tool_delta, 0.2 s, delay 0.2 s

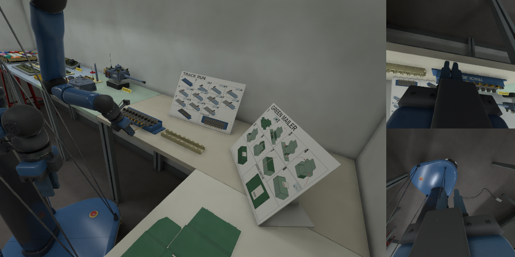R -374 459 390, 0 100 0, 10 0 -99, 18. L -267 510 812, 29 85 45, -83 -1 55, 8. Base. Camera 547, 5 49 87, 100 -9 0

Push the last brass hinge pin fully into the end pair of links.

R500500500 L483500511500500500492
